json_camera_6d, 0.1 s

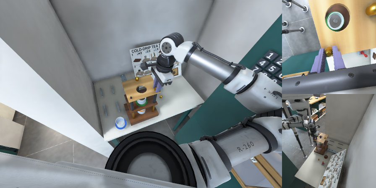R 77 -31 553, -12 62 77, -36 -75 55, 19. Base. Head 9 54. Camera 1450, 0 -59 -81
{"arm": {"position": [0.077, -0.031, 0.553], "rotation": [-0.923, 0.212, -0.320, -0.363, -0.753, 0.549], "gripper": 0.019}, "base": [0.000, 0.000, 0.000], "head": [0.163, 0.941]}

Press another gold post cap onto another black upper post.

{"arm": {"position": [0.078, -0.031, 0.553], "rotation": [-0.922, 0.204, -0.328, -0.363, -0.751, 0.552], "gripper": 0.033}, "base": [0.000, 0.000, 0.000], "head": [0.162, 0.941]}
